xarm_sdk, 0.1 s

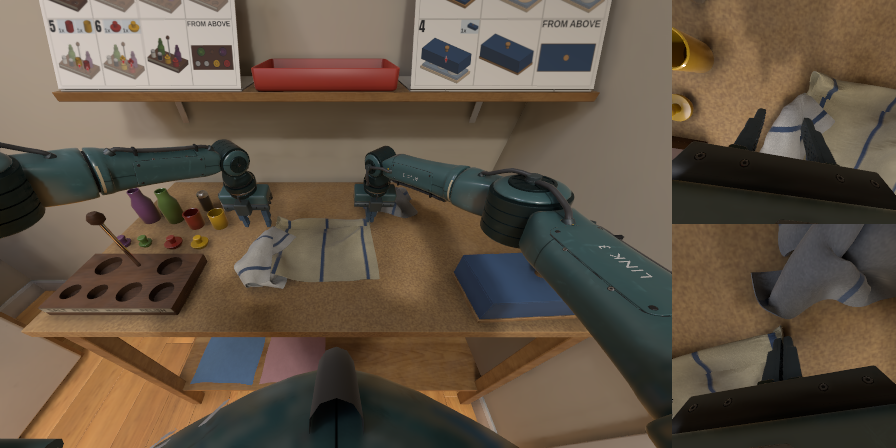R 651 -105 66, 18 1 -98, -1 -100 -1, 2. L 586 219 104, 17 0 -98, 0 -100 0, 50. Base. Head 0 41. Camera 113 0 513, 75 0 -66, 0 -100 0
right.set_servo_cartesian([651.1, -104.8, 65.6, -179.6, -10.3, -0.4])
right.set_gripper_position(14)
left.set_servo_cartesian([585.7, 219.3, 103.9, 179.8, -10.0, 0.0])
left.set_gripper_position(388)
base.move(0.0, 0.0, 0.0)
head.move(0.1, 41.4)

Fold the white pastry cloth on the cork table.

right.set_servo_cartesian([651.0, -104.8, 65.6, -179.6, -10.3, -0.4])
right.set_gripper_position(15)
left.set_servo_cartesian([585.7, 219.3, 92.9, 179.8, -10.0, 0.0])
base.move(-0.1, 0.1, 0.0)
